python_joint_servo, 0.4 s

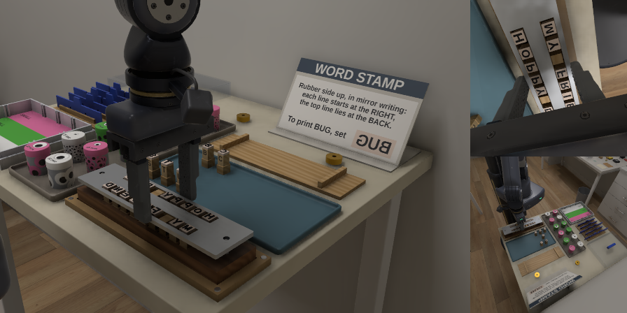R joints 45 28 118 0 34 -113, 278 -218 51, 0 1 -100, -92 38 1, 57. Torso joints 500. Base. Camera -165 -457 333, 86 30 -41, 34 -94 1
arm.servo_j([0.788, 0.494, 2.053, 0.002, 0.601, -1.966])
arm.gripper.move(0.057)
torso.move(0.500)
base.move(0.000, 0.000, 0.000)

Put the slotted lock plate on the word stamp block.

arm.servo_j([0.788, 0.502, 2.052, 0.004, 0.594, -1.967])
arm.gripper.move(0.050)
